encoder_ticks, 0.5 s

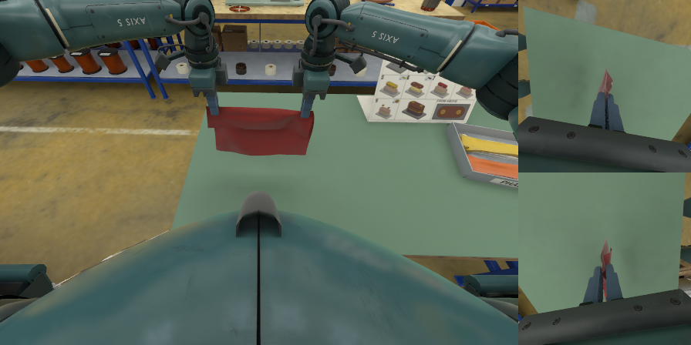R joints 91 27 -88 80 -90 92 -34, 531 -121 1087, 0 -1 -100, -100 4 0, 7. L joints 101 24 -104 77 -78 83 -41, 539 118 1088, 0 0 -100, 100 -4 0, 2. Torso joints 504. Base. Head 0 55. Camera 101 1 1421, 57 0 -82, 0 -100 0
3082,2352,1043,2960,1025,3098,1656,7,3194,2322,865,2926,1159,2991,1581,2,504,0,0,2048,2047,2675

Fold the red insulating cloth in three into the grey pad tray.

3082,2353,1044,2962,1025,3097,1656,6,3195,2321,865,2926,1159,2991,1582,3,504,-1,-67,2039,2048,2675
